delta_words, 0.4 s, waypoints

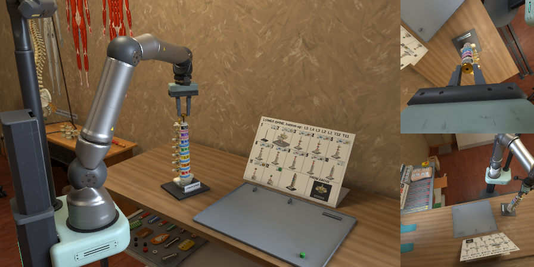R -69 411 1421, 0 100 0, -96 0 -30, 27. Base. Camera 754, 0 33 94, 100 1 0

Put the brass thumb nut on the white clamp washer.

R down 5 close 27 B500500500
